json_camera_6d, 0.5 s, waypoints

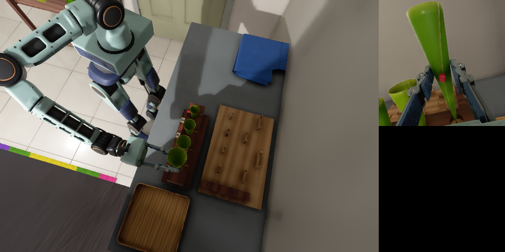R -48 125 709, 96 22 -18, -27 90 -34, 35. Base. Camera 950, 4 -35 -94
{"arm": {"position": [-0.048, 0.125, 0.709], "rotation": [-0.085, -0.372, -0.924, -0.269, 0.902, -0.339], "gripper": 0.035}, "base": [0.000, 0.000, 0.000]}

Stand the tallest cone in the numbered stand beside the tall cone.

{"arm": {"position": [-0.049, 0.154, 0.784], "rotation": [-0.085, -0.373, -0.924, -0.270, 0.901, -0.339], "gripper": 0.034}, "base": [0.000, 0.000, 0.000]}
